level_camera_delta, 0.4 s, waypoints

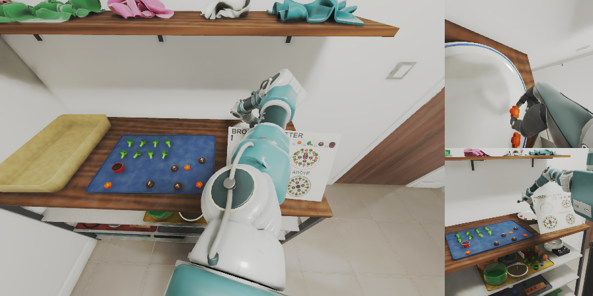R 210 600 627, 22 91 -34, 85 -1 53, 12, tips 15 28 124, 16 66 125, 6 44 67, -9 40 60, -21 40 54. Base. Head -76 48. Camera 641, 0 75 67, 100 0 0

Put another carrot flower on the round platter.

R549471486499498500488t500504499i500495499m500500499r499501499l500501500 B500500500
